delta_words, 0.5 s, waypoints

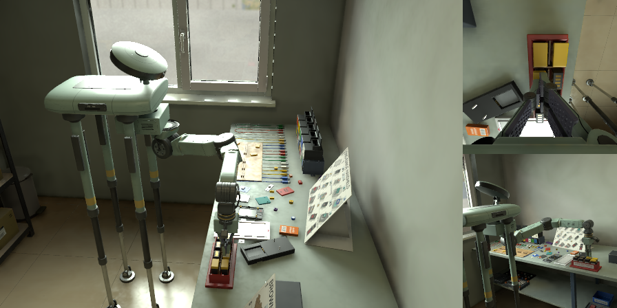R -17 934 1064, 0 100 0, -100 0 9, 0. Base. Camera 1809, 0 46 89, 100 0 0

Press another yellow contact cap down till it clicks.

R down 27 open 1 B500500500
